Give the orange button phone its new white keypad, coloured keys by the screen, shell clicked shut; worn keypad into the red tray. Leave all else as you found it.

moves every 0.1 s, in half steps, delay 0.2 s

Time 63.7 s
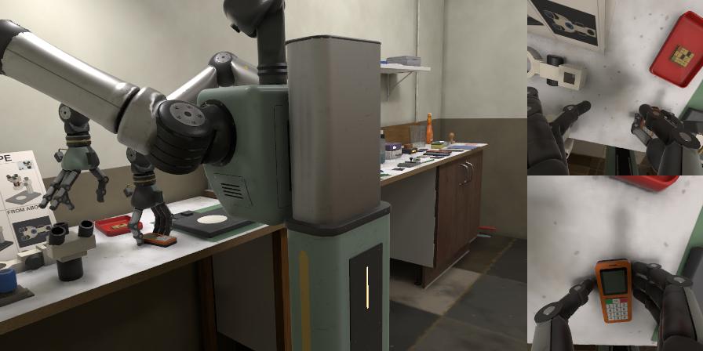C510 R417588532501600503554497584057t500459645i523534647m500534647r477534647e475475558 L380559521500600500554500584070t500544644i523397629m500457645r477397629e386470448

R502472499t500500501i500503500m500503500r500503500
R502458499t500496500i500506500m500506500r500506500
R503444501t500492500i500510500m500509500r500509500
R503432501t500489500i500512500m500511500r500511500
R502426499t500489500i500511500m500511500r500511500
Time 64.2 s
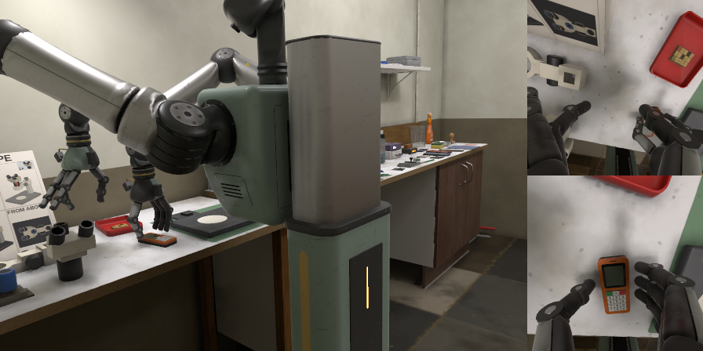C510 R417582532501600503554497584059t500461645i523537647m500537647r477537647e477471558 L380559521500600500554500584070t500544644i523397629m500457645r477397629e386470448

R502430499i500507500
R502438499
R503456501
R503470501
hold
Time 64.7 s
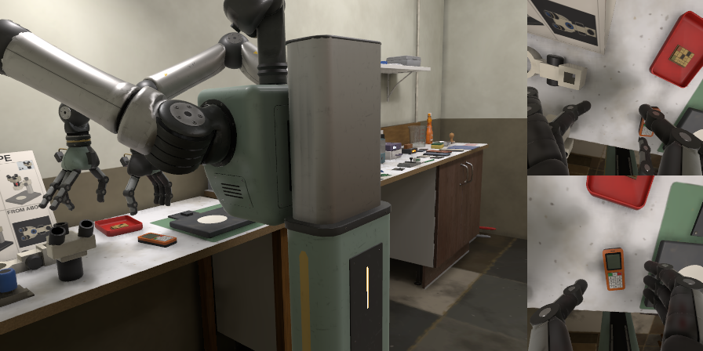C510 R417564532501600503554497584084t500449645i523550647m500550647r477550647e483462556 L380559521500600500554500584070t500544644i523397629m500457645r477397629e386470448

hold
hold
R504498500
hold
hold
